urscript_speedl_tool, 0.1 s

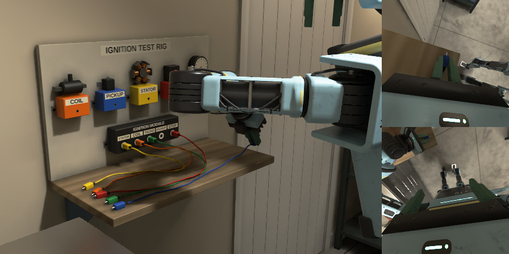R 365 30 1208, 0 100 0, 81 0 58, 110. L 205 399 1293, 38 82 42, 75 -1 -66, 12. Camera 1383, 0 26 96, 100 0 0

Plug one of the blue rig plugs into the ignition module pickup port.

speedl(in_tool([0.000, 0.000, 0.000, 0.00, 0.00, 0.00]), a=5) # right
rq_move(0) # right
speedl(in_tool([0.065, -0.064, -0.158, 0.39, 0.00, -0.63]), a=5) # left
rq_move(254) # left
